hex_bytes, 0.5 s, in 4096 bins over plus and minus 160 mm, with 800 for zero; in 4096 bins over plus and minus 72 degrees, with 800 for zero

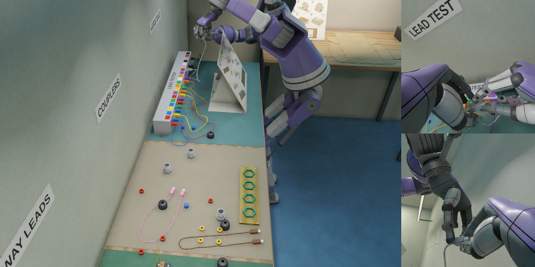R 1 700 1772, -3 19 -98, -45 -88 -16, 0, tips 15 36 124, 18 55 125, 6 45 63, -10 43 55. L 10 692 1751, -3 100 0, 91 3 42, 27, tips 15 -26 124, 24 -68 125, 6 -68 125, -10 -40 66. Base. Camera 966, 0 60 80, 100 1 0

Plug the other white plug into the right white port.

7EA80881B707843587FFF7D88068007F3843823800800800800800800800800800800800800B7D800800800800800800800800800800800800800800800
